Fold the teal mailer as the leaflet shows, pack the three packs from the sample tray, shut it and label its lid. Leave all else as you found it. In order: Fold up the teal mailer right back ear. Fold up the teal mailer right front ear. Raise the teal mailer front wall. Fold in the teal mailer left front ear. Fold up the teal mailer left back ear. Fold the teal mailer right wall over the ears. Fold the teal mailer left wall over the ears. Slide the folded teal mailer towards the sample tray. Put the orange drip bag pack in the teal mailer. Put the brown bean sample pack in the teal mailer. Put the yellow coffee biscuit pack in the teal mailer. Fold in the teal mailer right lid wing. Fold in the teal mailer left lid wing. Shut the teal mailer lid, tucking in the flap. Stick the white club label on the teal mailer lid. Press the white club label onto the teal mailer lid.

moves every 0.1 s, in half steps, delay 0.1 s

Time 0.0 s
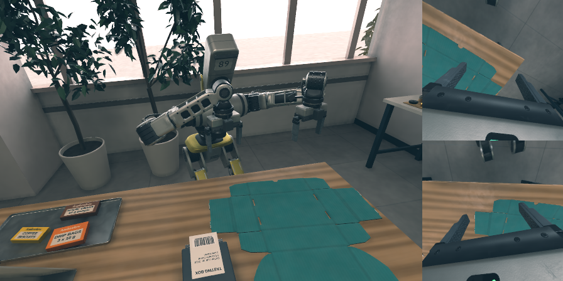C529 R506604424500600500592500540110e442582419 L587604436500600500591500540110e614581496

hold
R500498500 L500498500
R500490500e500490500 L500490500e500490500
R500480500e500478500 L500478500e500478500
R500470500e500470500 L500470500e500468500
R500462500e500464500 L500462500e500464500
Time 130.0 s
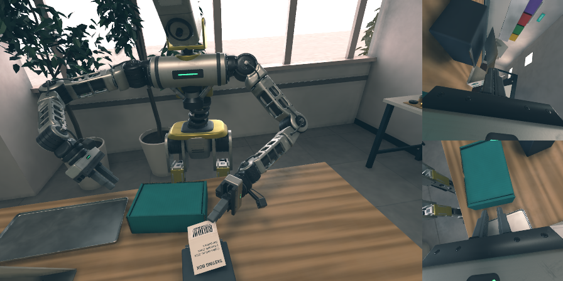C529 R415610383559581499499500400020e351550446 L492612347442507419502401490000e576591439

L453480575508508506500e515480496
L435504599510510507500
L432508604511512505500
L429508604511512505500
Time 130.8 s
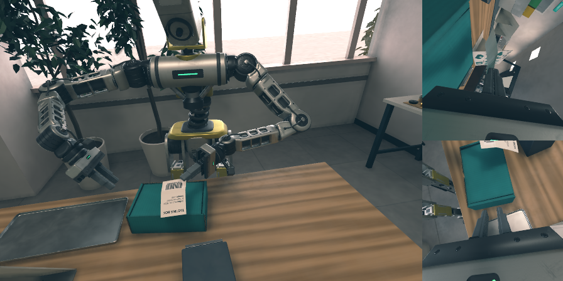C529 R415610383559581499499500400020e351550446 L467607386430513430508404475000e574593440

L478502534
L496502505
hold
hold
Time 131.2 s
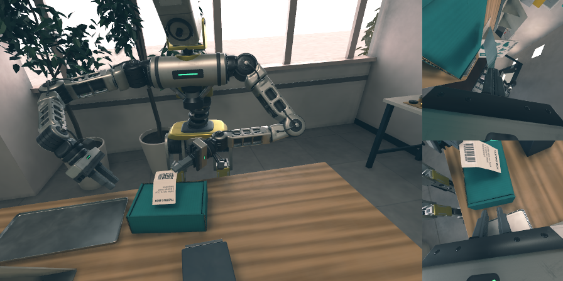C529 R415610383559581499499500400020e351550446 L462608394427513433509404472000e573594441

hold
hold
L501502498
hold
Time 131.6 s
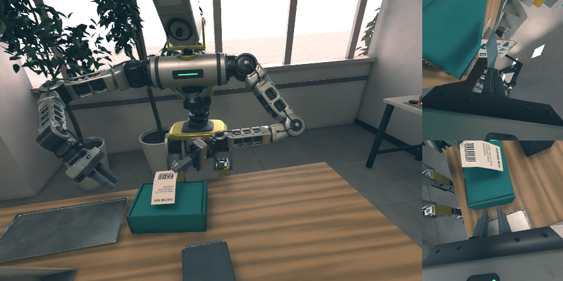C529 R415610383559581499499500400020e351550446 L462608393427513433509404472000e573594441

hold
R508500499500500503500 L502504501
R553504489500500520500 L502524501
R603512481502498538500 L503546500
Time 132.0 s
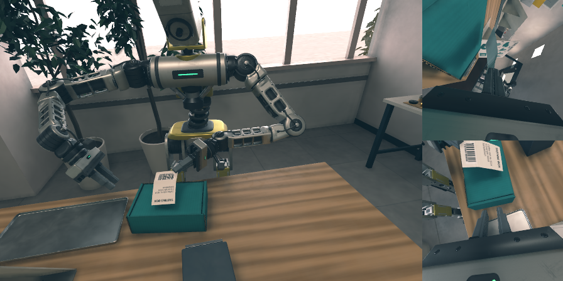C529 R417610382557582499499500400020e353550442 L462609393427513433508404472000e573595442

R625520477501498550500 L502546504
R622528478499500556500 L500536507
R611534484499502539500e610496390 L499530509
R599538493499502514500 L500530510
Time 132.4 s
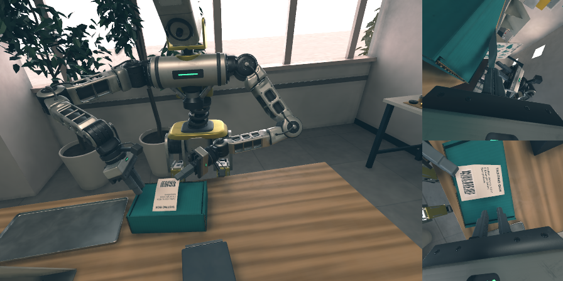C529 R443615378523597500500500400020e374550415 L462618394427513433509404472000e572599447

R570542499 L500528510
R540540502 L500524507e496504505
R519526501 L500516503501500498500e498500499
hold
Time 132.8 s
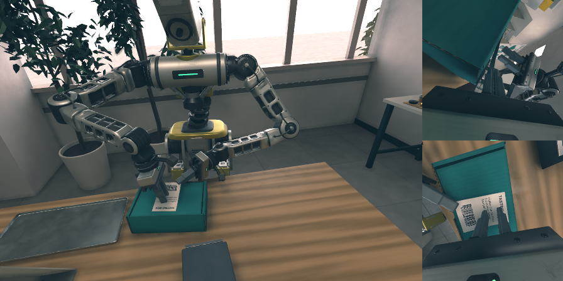C529 R456623378520598500499500400020e382553410 L462623396427513433509404472000e571600449

hold
hold
hold
R500514500
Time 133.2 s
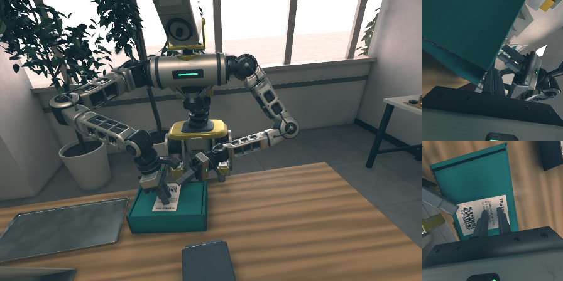C529 R457624378521598500499500400020e383554410 L462624396427514433508404472000e571600449

R500526500 L500500500500500500510
R500522500 L500498500500498500509
L502492501
L517494517
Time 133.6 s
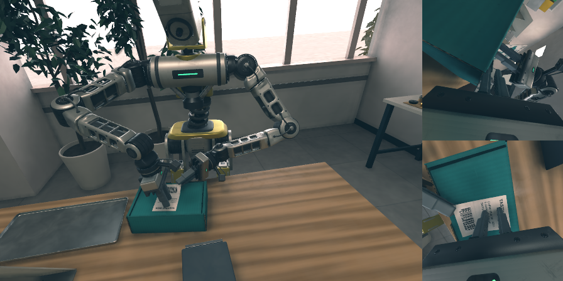C529 R457627378521598500499500400020e383555410 L462623396428514432508404472008e571600449

L540492529
L575472523
R500510500 L608448504
R500498503 L631438479e603388525
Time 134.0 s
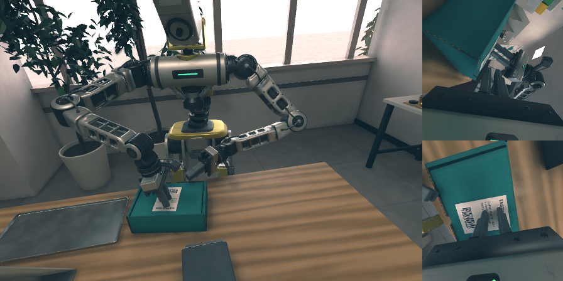C529 R457627378521598500499500400020e383555410 L478617401428514432508404472008e585590455

R499486509 L640440461e593370525
R500476524 L639450455e573370529
R501474540 L634464459e552380528
R501488553 L598478470
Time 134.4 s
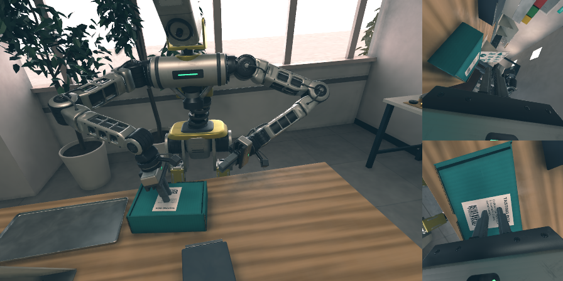C529 R457623381521598500499500400020e382554410 L505607393428514432508404472008e599568460

R501504560 L543490485
R499522549
R499532522
R501528506
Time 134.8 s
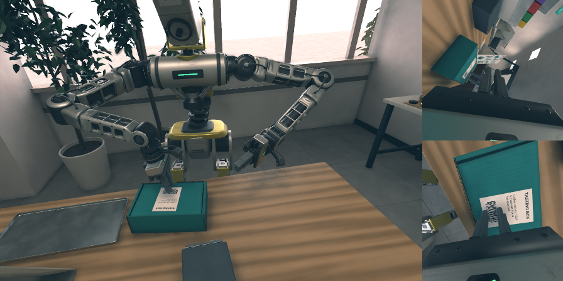C529 R457626392521598500499500400020e378555413 L514605391428514432508404472008e603558462

hold
hold
hold
R498480499 L520482510500500500540
R491452499500500500540 L536464519500500500540
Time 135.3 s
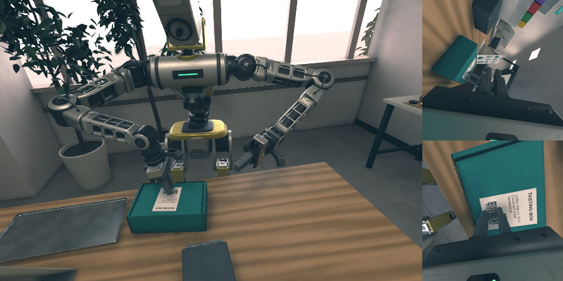C529 R457627392521598500499500400020e378555413 L514605391428513432508404472009e604555463

R456424493500500500540 L527472514500500500540
R417416484500500500540 L508490503500502500540
R389430479500500500540 L498498499500502500530
R386450479502500501540e435466566
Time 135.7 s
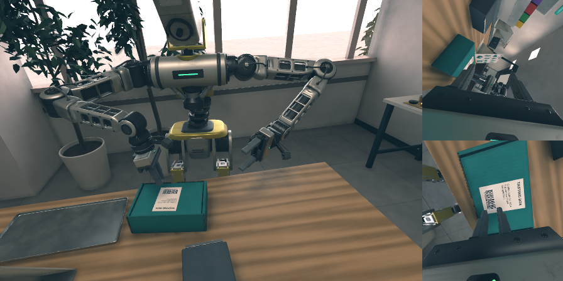C529 R445611390521598499499499400020e366547422 L519600393427514433508404472090e605549465

R427472489502500501540
R475490497500500500530
R498500499
hold
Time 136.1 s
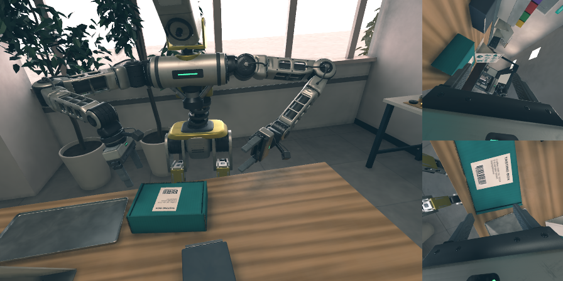C529 R432606388521598500499500400090e361544428 L519600393427514433508404472090e605549465

L500500500
hold
hold
hold
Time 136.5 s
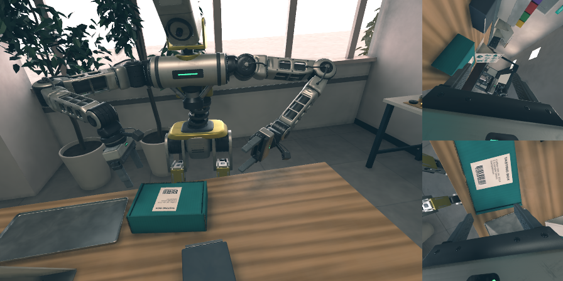C529 R432606387521598500499500400090e361544428 L519600393427514433508404472090e605549465

hold
hold
hold
hold
